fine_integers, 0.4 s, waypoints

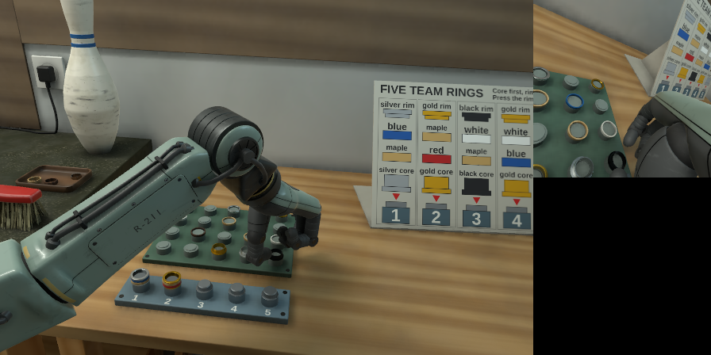R 416 -458 28, 0 0 -100, 64 -77 0, 19, tips 22 29 129, 23 83 130, 8 52 90, -13 48 80. Camera -110 -392 414, 90 -7 -42, -6 -100 4
41555,-45825,2758,29509,10700,-7,1920,2215,2937,12864,2276,8317,13010,825,5217,8976,-1316,4845,7980

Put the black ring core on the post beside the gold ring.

41548,-45821,2493,29526,10678,212,1352,2215,3437,12864,2276,7817,13010,827,5218,8987,-1318,4881,7972
